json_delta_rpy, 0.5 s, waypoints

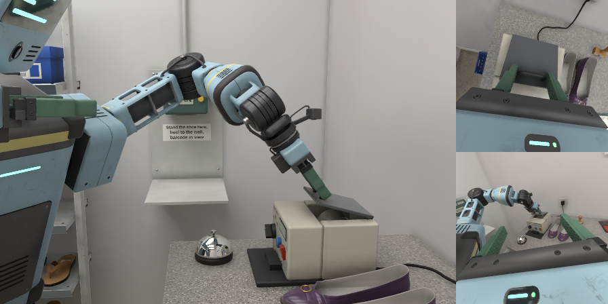R 355 -3 378, 34 94 -7, 94 -34 1, 110. L 536 472 175, 48 34 -81, 58 -81 0, 58. Camera 849 -407 433, -51 84 -19, 85 52 0

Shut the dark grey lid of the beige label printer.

{"right": {"position": {"x": -0.3, "y": -0.6, "z": 0.1}}, "left": {"position": {"x": -8.1, "y": -5.2, "z": -39.0}, "rotation": {"roll": 0.8, "pitch": -1.2, "yaw": 0.0}, "grip": 0.59}}
